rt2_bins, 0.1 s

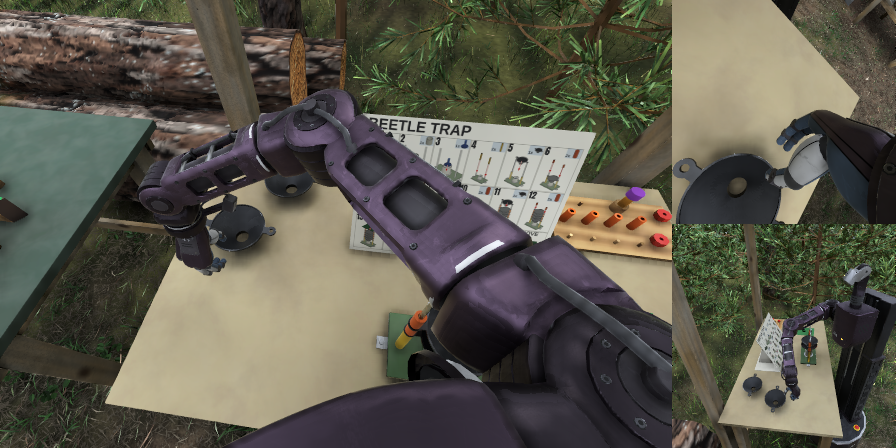R 478 79 88, 45 -26 -86, -74 44 -52, 33, tips 13 17 105, 20 62 105, 6 62 105, -8 34 56, -18 33 50. Base. Camera 116 -27 638, 51 -20 -84, -37 -93 0

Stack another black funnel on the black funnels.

0 130 126 123 128 128 128 184 128 128 128 128 128 128 128 128 128 128 128 128 128 128 128 128 128 128
